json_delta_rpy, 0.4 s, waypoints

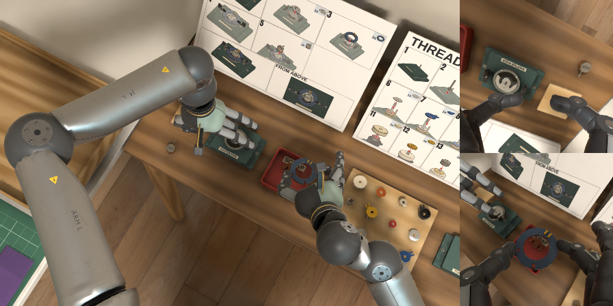R 527 124 143, 62 43 -66, 58 -81 2, 51, tips 0 -35 145, 23 78 145, 0 34 146, -23 78 145. L 545 355 95, 1 -5 -100, -26 96 -6, 32, tips 0 26 129, 23 -102 129, 0 -24 131, -23 -102 129. Camera 158 120 1271, 29 14 -95, 40 -91 -1

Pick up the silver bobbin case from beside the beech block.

{"right": {"position": {"x": 24.2, "y": 97.5, "z": -22.7}, "rotation": {"roll": -0.8, "pitch": -0.1, "yaw": 3.4}, "grip": 0.29, "thumb": {"thumb_x": 0.0, "thumb_y": 11.5, "thumb_z": -2.1}, "index": {"index_x": 0.0, "index_y": 0.3, "index_z": -0.1}, "middle": {"middle_x": 0.0, "middle_y": -17.4, "middle_z": -3.4}, "ring": {"ring_x": 0.0, "ring_y": 0.8, "ring_z": -0.5}}, "left": {"position": {"x": -11.9, "y": 19.7, "z": 0.9}, "rotation": {"roll": -1.9, "pitch": 4.9, "yaw": 38.4}, "thumb": {"thumb_x": 0.0, "thumb_y": -0.2, "thumb_z": -0.4}, "index": {"index_x": 0.0, "index_y": 0.7, "index_z": 0.8}, "middle": {"middle_x": 0.0, "middle_y": -0.1, "middle_z": -0.1}, "ring": {"ring_x": 0.0, "ring_y": -0.1, "ring_z": -0.1}}}
